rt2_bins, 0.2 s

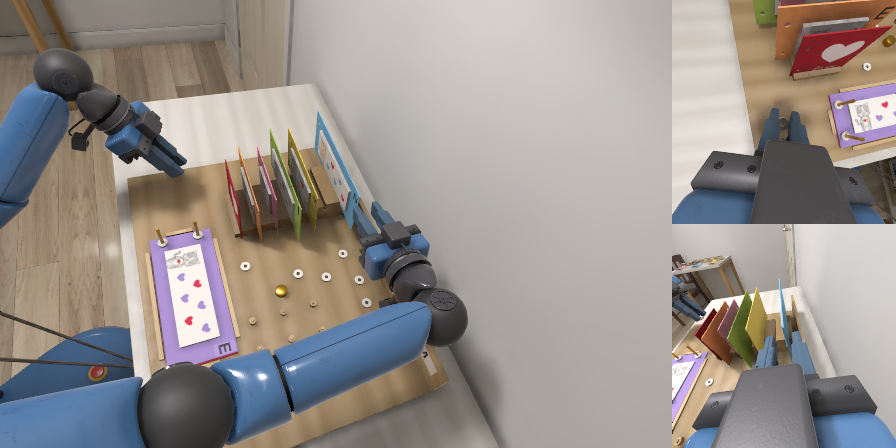R 704 40 153, 1 96 -27, 100 0 4, 24. L 415 282 84, 54 -20 -82, -34 -94 0, 16. Base. Camera 444 -284 692, 30 49 -82, 93 -34 14

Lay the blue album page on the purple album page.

0 129 147 122 128 128 128 190 128 128 128 128 128 128 255 128 128 128
